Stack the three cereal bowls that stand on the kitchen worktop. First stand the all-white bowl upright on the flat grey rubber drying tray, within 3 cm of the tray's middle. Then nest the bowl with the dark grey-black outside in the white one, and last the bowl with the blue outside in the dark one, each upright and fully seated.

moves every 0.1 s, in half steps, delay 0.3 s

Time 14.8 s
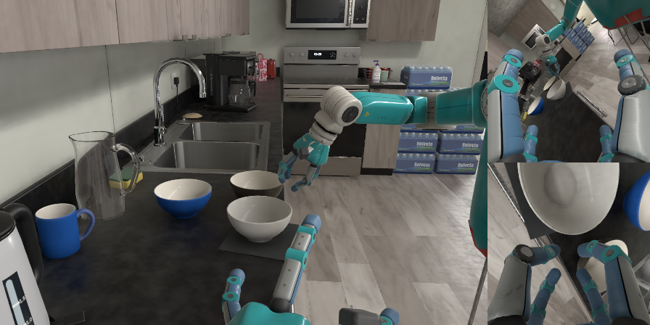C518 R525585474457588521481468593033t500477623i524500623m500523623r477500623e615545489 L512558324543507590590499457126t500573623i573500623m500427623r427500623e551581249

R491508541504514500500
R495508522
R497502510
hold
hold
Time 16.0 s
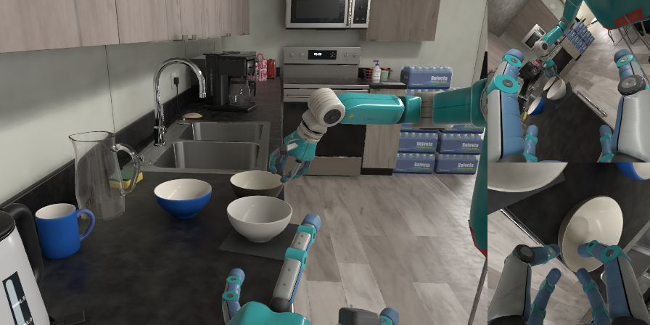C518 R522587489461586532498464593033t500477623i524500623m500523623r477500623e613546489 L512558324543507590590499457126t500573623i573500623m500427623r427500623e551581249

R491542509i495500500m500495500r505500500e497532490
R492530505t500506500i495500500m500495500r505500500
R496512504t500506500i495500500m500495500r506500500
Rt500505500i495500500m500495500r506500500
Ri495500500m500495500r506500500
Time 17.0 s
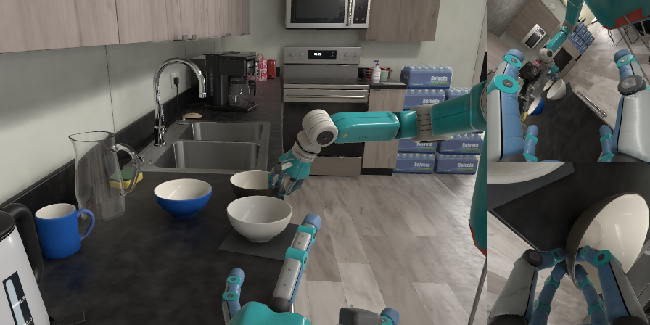C518 R520599491461586533498464593016t500485623i514500624m500514624r486500624e612553486 L512558324543507590590499457126t500573623i573500623m500427623r427500623e551581249

R502500500500502500500t500507497i488500494m500487493r515500493
Rt500508497i488500494m500487492r516500493
Rt500509497i488500494m500486492r517500492
Rt500510496i487500493m500485491r518500491
Rt500510495i485500492m500484490r519500490
Rt500511494i484500491m500482489r520500488
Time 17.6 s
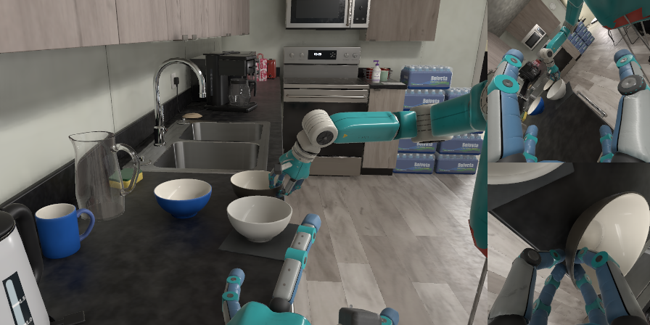C518 R520600491461586533499464593013t500485623i512500623m500512624r486500624e612553486 L512558324543507590590499457126t500573623i573500623m500427623r427500623e551581249

R500496500t500512493i483500490m500482488r521500487
Rt500513493i482500489m500481488r523500486
Rt500514492i481500488m500480487r524500485
R502496500502500502500i480500487m500479486r525500484
Rt500515491i479500486m500478485r526500483
R502486500502498502500t500516490i478500485m500477484r527500482
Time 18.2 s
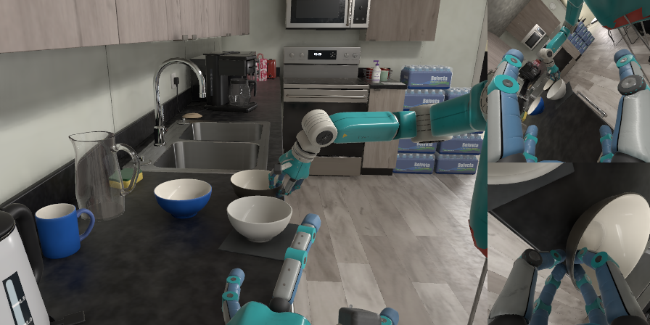C518 R520600491461586533499464593012t500486623i511500623m500511623r487500624e612553486 L512558324543507590590499457126t500573623i573500623m500427623r427500623e551581249

R500468498502494500500t500517490i477500485m500476484r528500481
R503446490502488500500t500516490i475500483m500474482r529500480
R504428476500478502500t500509494i476500482m500473480r529500479
R506422464500472502500i475500481m500472478r530500478
R509430451502466502500t500510494i474500480m500471477r531500477e515460509
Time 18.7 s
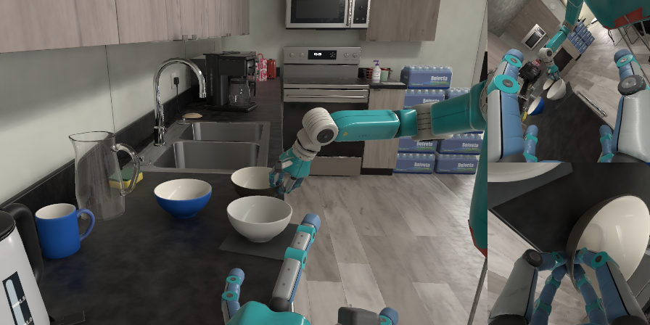C518 R520596491460586532496464593004t500494618i510500622m500511623r487500624e613549488 L512558325543507590590499457126t500573623i573500623m500427623r427500623e551581249

R510442441502464502500t500511493i473500479m500470476r532500476e512474505
R509454434502462500500i472500478m500469475r533500475
R509464430502462500500t500512492i471500477m500469474r534500473
R509470424500464502500
R509480420500466502500
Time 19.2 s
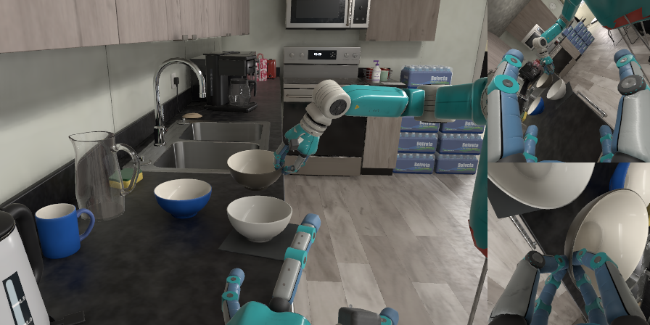C518 R521579479453586519470464588003t500494618i509500622m500510623r487500624e615539490 L512558324543507590590499457126t500573623i573500623m500427623r427500623e551581249

R509488420500470502500
R509498432500476502500
R505506454500484502500
R504508476500492502500
R503502490
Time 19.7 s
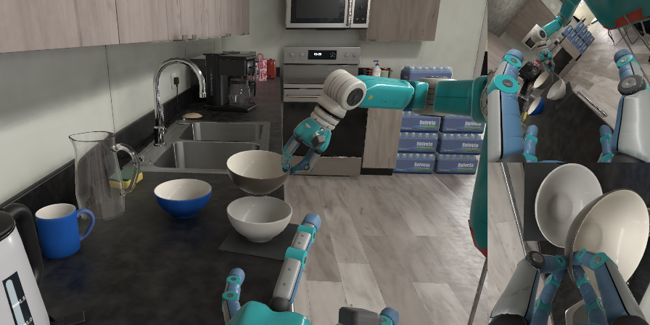C518 R523575458449586504444464575003t500494618i509500622m500510623r487500624e613537490 L512558324543507590590499457126t500573623i573500623m500427623r427500623e551581249

Ri471501476m500468473r535501472
hold
hold
R502498502494500502500
R502500504488500499500
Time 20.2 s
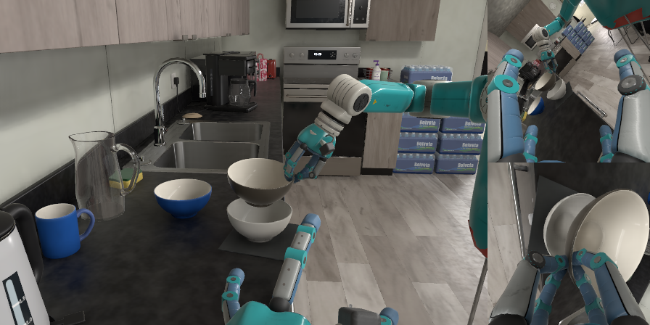C518 R524576453449586501440464571003t500494618i509500622m500510623r487500624e612538490 L512558324543507590590499457126t500573623i573500623m500427623r427500623e551581249

R500504504484500497500
R500512504484500497500
R500526504488500497500
R502540502492500499500
R502548500
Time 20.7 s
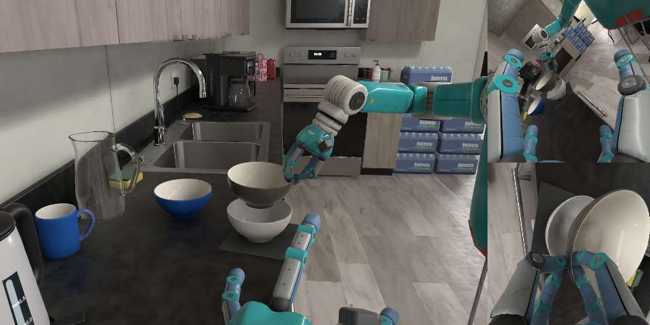C518 R523579454452587492439473575003t500494618i509500622m500510623r487500624e614540490 L512558324543507590590499457126t500573623i573500623m500427623r427500623e551581249

R502548500e509534491
R502536498e505530490
R502524498500500500500t500509494i477501484m499474481r528501481
R502510500t500503498i491500495m500490495r511500495
Rt500499500i501500500m500501500r499500500
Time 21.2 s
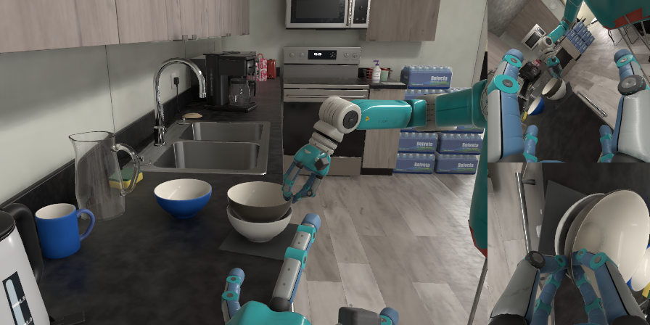C518 R524591454453587489439476576003t500494618i509500622m500510623r487500624e615548488 L512558324543507590590499457126t500573623i573500623m500427623r427500623e551581249

Rt500498500i502500500m500502500r498500500
Rt500496500i503500499m500503499r496500500
Rt500495500i504500499m500504499r495500500
Rt500486503i512500500m500512499r488500500
Rt500486504i512500501m500513500r488500500
